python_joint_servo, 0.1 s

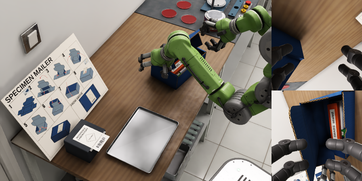R joints -41 -37 52 112 120 106 6, 445 -27 230, 72 4 -69, -69 13 -71, 26, tips 19 -21 130, 18 21 130, -18 21 130, -18 -21 130. L joints 2 -8 25 106 152 108 12, 554 187 145, 55 -10 -83, 59 75 30, 80, tips 18 48 147, 18 -48 147, -18 -48 147, -18 47 147. Torso joints 803. Base. Camera -123 1032 1129, 46 -51 -72, -74 -67 0
right.servo_j([-0.719, -0.647, 0.905, 1.951, 2.097, 1.844, 0.107])
right.gripper.move(0.026)
right.move_thumb(0.019, -0.021, 0.130)
right.move_index(0.018, 0.021, 0.130)
right.move_middle(-0.018, 0.021, 0.130)
right.move_ring(-0.018, -0.021, 0.130)
left.servo_j([0.043, -0.144, 0.434, 1.846, 2.658, 1.893, 0.211])
left.gripper.move(0.080)
left.move_thumb(0.018, 0.048, 0.147)
left.move_index(0.018, -0.048, 0.147)
left.move_middle(-0.018, -0.048, 0.147)
left.move_ring(-0.018, 0.047, 0.147)
torso.move(0.803)
base.move(0.000, 0.000, 0.000)

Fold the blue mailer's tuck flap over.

right.servo_j([-0.715, -0.563, 1.033, 1.802, 2.024, 1.984, -0.121])
right.move_thumb(0.019, -0.022, 0.130)
left.servo_j([0.023, 0.058, 0.475, 1.579, 2.551, 2.070, -0.144])
left.move_thumb(0.018, 0.047, 0.146)
left.move_ring(-0.018, 0.048, 0.147)
